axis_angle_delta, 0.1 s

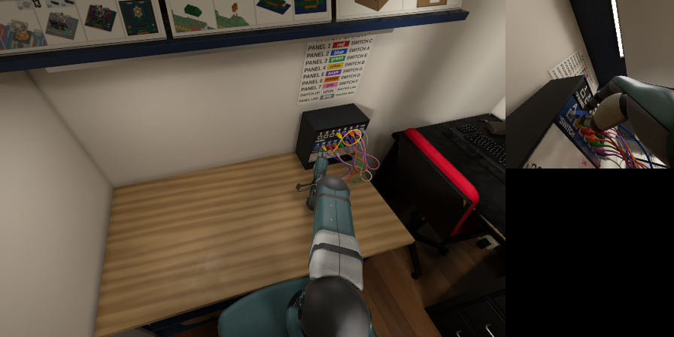R 683 -346 961, 87 -48 -3, 1 -4 100, 1, tips 17 34 124, 18 55 126, 6 45 62. Base. Head -15 49. Camera 16 153 1725, 64 -17 -75, -26 -97 0

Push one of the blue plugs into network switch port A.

position: 0.3 -0.1 0.1; rotation: -0.36 -0.92 -0.12 0.2; gripper: 0.1; thumb: 0.2 1.4 -0.5; index: 0.1 -1.4 -0.5; middle: 0.0 0.0 0.0
base: 0.0 0.0 0.0
